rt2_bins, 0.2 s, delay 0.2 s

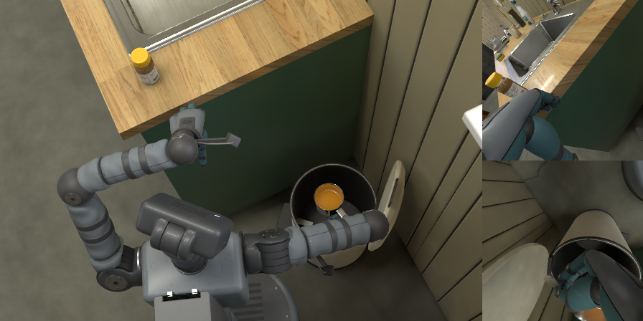R 208 -400 501, 58 -80 -14, -16 6 -99, 0, tips 15 40 123, 21 52 125, 5 52 125, -13 52 121, -28 49 109. L 320 -52 1012, 0 0 -100, -100 0 0, 96, tips 15 12 123, 21 -106 124, 4 -106 125, -13 -107 122, -28 -104 102. Camera -308 -238 2508, 35 6 -93, -9 -99 -10

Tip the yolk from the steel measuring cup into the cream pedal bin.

0 128 128 128 128 128 128 254 128 128 128 128 128 128 128 128 128 128 128 128 128 128 128 128 128 128 128 128 128 0 128 128 128 128 128 128 128 128 128 128 128 128 128 128 128
